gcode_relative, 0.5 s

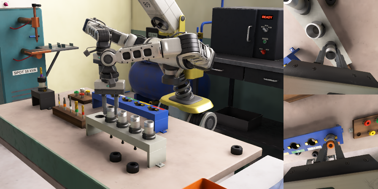R 323 -177 158, 0 0 -100, 5 -100 0, 24. L 526 177 126, 0 0 -100, 74 -67 0, 31. Base. Camera 1236 1234 561, -61 -74 -28, -77 63 0

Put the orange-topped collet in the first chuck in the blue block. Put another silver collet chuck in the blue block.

T1 G91 G1 X0.3 Y0.1 Z2.5 A0.0 B-0.1 C0.0 S40.0
T2 G91 G1 X-0.2 Y-0.5 Z59.0 A0.0 B0.0 C0.0 S0.0
